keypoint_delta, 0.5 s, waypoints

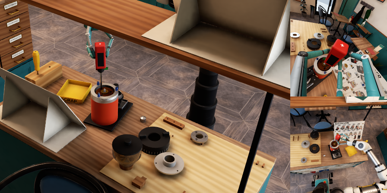R -149 830 1435, 17 50 -85, -98 3 -18, 30, tips 0 -37 198, 8 11 195, -8 11 195. Base. Camera 1991, 4 58 81, 100 -6 0

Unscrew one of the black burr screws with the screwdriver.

R500502500496500500505500501t500551481i492466489m514467487 B500500500
